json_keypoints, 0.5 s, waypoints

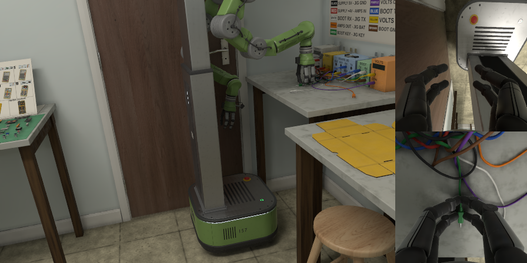R 410 -106 864, 0 0 -100, 4 -100 0, 0, tips 18 -5 146, 18 4 146, -18 10 146, -18 -12 145. L 56 192 600, -25 0 -97, 0 -100 0, 50, tips 18 33 146, 18 -33 146, -18 -33 146, -18 33 146. Base. Camera -407 -1714 1305, 14 93 -35, 98 -19 -10
{"right": {"points": [409.4, -105.6, 984.4, 409.3, -95.8, 864.3, 410.2, -115.8, 864.4], "thumb": [18.3, -5.0, 146.2], "index": [18.4, 3.9, 146.1], "middle": [-18.4, 9.7, 145.7], "ring": [-18.4, -12.1, 145.4]}, "left": {"points": [85.3, 191.9, 716.0, 55.6, 156.9, 599.7, 55.5, 226.9, 599.8], "thumb": [18.4, 33.1, 146.4], "index": [18.4, -32.9, 146.4], "middle": [-18.4, -32.9, 146.4], "ring": [-18.4, 32.9, 146.4]}, "base": [0.0, 0.0, 0.000]}

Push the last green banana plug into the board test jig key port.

{"right": {"points": [408.4, -105.9, 989.9, 408.3, -96.0, 869.9, 408.8, -116.0, 869.9], "thumb": [18.3, 24.0, 127.3], "index": [18.4, -35.9, 115.3], "middle": [-18.4, -29.8, 118.9], "ring": [-18.4, 27.1, 119.7]}, "left": {"points": [85.4, 191.8, 716.1, 55.6, 156.7, 599.9, 55.5, 227.1, 599.9], "thumb": [18.4, 32.9, 146.3], "index": [18.4, -32.6, 147.0], "middle": [-18.4, -32.6, 147.0], "ring": [-18.4, 32.6, 147.0]}, "base": [0.2, 0.0, 0.000]}
